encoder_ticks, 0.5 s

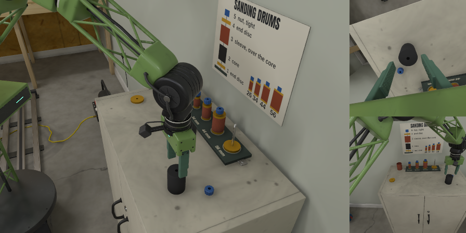R joints 16 46 76 0 58 -50, 966 -267 94, 0 0 -100, -55 84 0, 65. Torso joints 618. Base. Camera 1049 -810 656, -13 80 -59, 98 17 1
2235,2574,2913,2050,2705,1484,65,618,0,0,2048

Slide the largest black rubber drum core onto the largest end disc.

2235,2593,2934,2050,2666,1484,65,618,0,0,2048
